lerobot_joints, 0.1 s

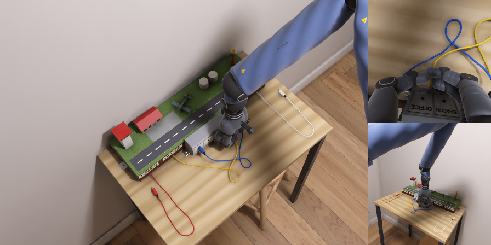R joints -3 120 -40 119 -39 7 70, 403 -726 10, 1 0 -100, 73 68 0, 0, tips 0 -11 159, 15 1 157, -15 16 163. Torso joints 632. Base. Camera 482 -32 1384, 6 -49 -87, -100 3 -8
{"j1.pos": -3.4, "j2.pos": 119.8, "j3.pos": -39.9, "j4.pos": 119.1, "j5.pos": -39.1, "j6.pos": 7.4, "j7.pos": 69.9, "grip.pos": 0, "thumb_x.pos": 0.0, "thumb_y.pos": -11.4, "thumb_z.pos": 158.7, "index_x.pos": 15.2, "index_y.pos": 1.2, "index_z.pos": 156.7, "middle_x.pos": -15.2, "middle_y.pos": 15.6, "middle_z.pos": 163.3, "t1.pos": 631.5, "forward.pos": 0.0, "left.pos": 0.0, "turn_left.pos": 0.0}

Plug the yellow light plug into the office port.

{"j1.pos": -3.4, "j2.pos": 119.8, "j3.pos": -39.9, "j4.pos": 119.1, "j5.pos": -39.1, "j6.pos": 7.4, "j7.pos": 69.9, "grip.pos": 3, "thumb_x.pos": 0.0, "thumb_y.pos": -15.4, "thumb_z.pos": 157.7, "index_x.pos": 15.2, "index_y.pos": 5.2, "index_z.pos": 156.7, "middle_x.pos": -15.2, "middle_y.pos": 20.6, "middle_z.pos": 163.3, "t1.pos": 631.5, "forward.pos": 0.0, "left.pos": 0.0, "turn_left.pos": 0.0}
